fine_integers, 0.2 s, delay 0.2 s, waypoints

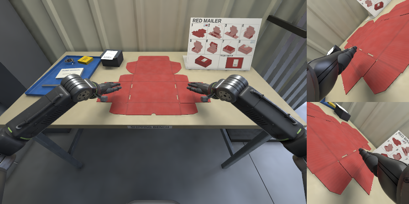R 551 -204 826, 10 7 -99, 96 25 12, 26, tips 46 87 62, 22 122 80, 4 129 85, -15 122 82, -34 103 71. L 553 199 826, 11 -7 -99, -96 26 -12, 24, tips 47 -87 62, 22 -121 81, 4 -127 88, -15 -121 82, -33 -102 73. Base. Head 0 47. Camera 133 0 1260, 68 0 -73, 0 -100 0
55136,-20413,82633,18974,24488,1849,2558,4643,8710,6239,2234,12176,8020,390,12879,8546,-1468,12160,8169,-3373,10303,7149,55264,19923,82649,-18807,24571,-1849,2431,4670,-8705,6219,2238,-12060,8094,398,-12732,8787,-1501,-12141,8190,-3315,-10187,7349,0,0,0,16,8216

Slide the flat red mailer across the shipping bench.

60537,-21574,81835,20004,24187,1826,2462,4650,8705,6241,2237,12292,7928,414,12833,8589,-1494,12090,8219,-3381,10303,7146,60576,21401,81855,-19870,24291,-1892,2377,4709,-8673,6265,2245,-12057,8100,414,-12937,8468,-1505,-12142,8187,-3314,-10083,7353,-2,-41,2,-7,8216
